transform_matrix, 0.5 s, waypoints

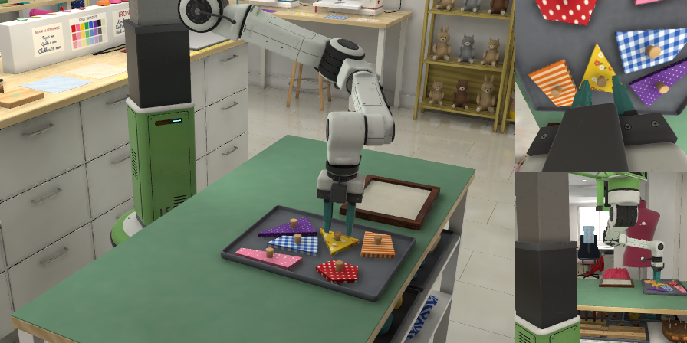R 836 111 48, 0 0 -100, -64 -77 0, 36. Base. Camera 1916 -603 711, -83 40 -38, 43 90 1
matrix: 0.766 -0.643 0.001 0.836 -0.643 -0.766 0.001 0.111 0.000 -0.001 -1.000 0.048; gripper: 0.036
base: 0.000 0.000 0.000

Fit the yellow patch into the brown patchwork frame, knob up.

matrix: 0.766 -0.643 0.001 0.835 -0.643 -0.766 0.001 0.110 0.000 -0.001 -1.000 0.029; gripper: 0.000
